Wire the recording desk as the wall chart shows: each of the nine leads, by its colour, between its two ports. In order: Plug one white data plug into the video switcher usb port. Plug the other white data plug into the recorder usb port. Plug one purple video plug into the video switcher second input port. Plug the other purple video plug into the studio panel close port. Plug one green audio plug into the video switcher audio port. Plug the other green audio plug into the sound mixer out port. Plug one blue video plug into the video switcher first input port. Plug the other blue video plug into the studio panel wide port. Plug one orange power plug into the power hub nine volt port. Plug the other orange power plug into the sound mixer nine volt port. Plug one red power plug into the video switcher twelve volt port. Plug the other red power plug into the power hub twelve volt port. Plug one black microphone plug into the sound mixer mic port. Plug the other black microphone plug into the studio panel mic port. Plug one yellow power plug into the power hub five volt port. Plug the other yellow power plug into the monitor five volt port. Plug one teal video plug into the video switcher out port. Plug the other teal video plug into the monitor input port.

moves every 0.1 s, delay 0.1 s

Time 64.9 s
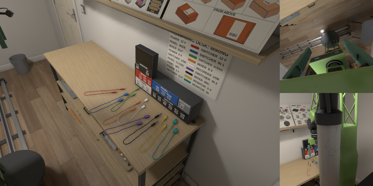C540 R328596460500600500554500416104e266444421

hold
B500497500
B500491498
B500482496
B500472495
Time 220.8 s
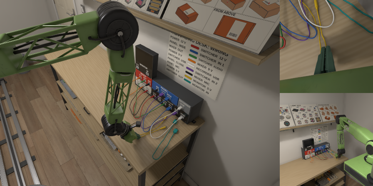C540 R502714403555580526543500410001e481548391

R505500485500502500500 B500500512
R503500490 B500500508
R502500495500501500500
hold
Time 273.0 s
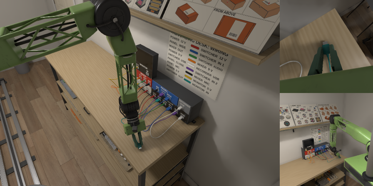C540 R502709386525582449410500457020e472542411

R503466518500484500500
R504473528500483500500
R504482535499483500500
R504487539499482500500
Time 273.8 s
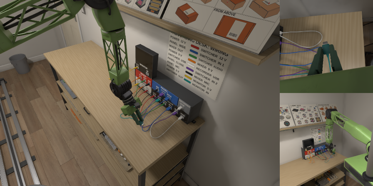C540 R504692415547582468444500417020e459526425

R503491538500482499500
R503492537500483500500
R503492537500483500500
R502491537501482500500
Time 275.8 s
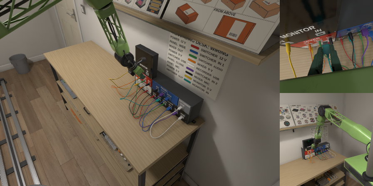C540 R507673500545582535563499422020e441517444

R502499504501499500500
hold
hold
hold
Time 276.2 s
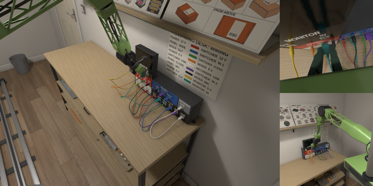C540 R508673501544582536564500423020e441517444

hold
R502498501500499500500
R504497502
R504498502
R503499502
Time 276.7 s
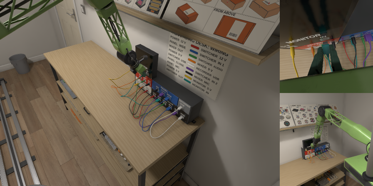C540 R509672502544582537564500423020e442517444

R503500503
R505500504
R506500505
R506499505
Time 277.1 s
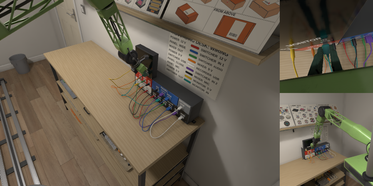C540 R511672503543582536564500423020e442518444

R506499505
R507499506
hold
hold
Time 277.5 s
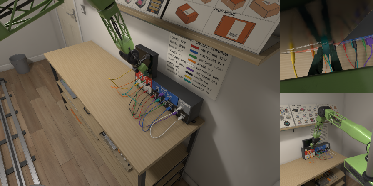C540 R512672504543583536564500423020e442519444

R500499501
R498499499
R497499499
hold
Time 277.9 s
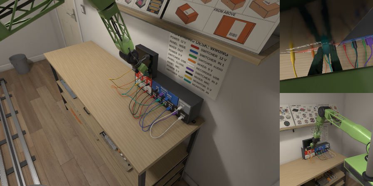C540 R512672504544582537564500423020e442519444

hold
R497499498500499500511
hold
hold
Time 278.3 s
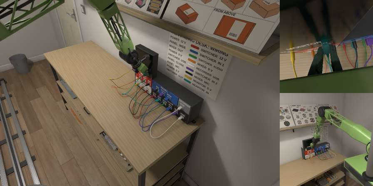C540 R511672504544582537565500424027e442519444

hold
R497496498
R492486493
R483480486
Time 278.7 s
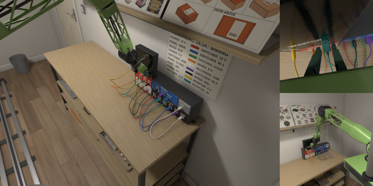C540 R509669503544582537565500424031e441515443

R474485479
R468492475
R465496472
R464497471
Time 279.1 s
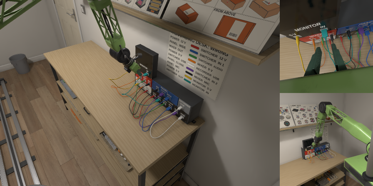C540 R496664491544582537565500424031e437505441

R464498470
R464498471499501500540
R464498471500501500540
R464499471500500501540
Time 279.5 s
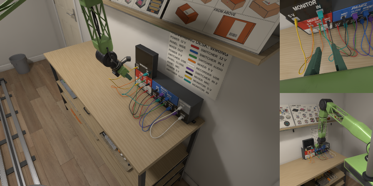C540 R480663478545581537564500423040e434498439

R465498471500500501540
R469496475500500500540
R475496481500500500536
R485497488
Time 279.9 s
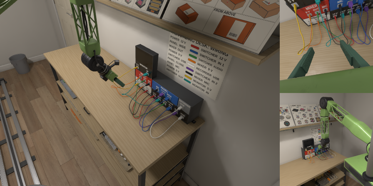C540 R466662467544581537564500423097e433495438

R494498495
hold
hold
hold
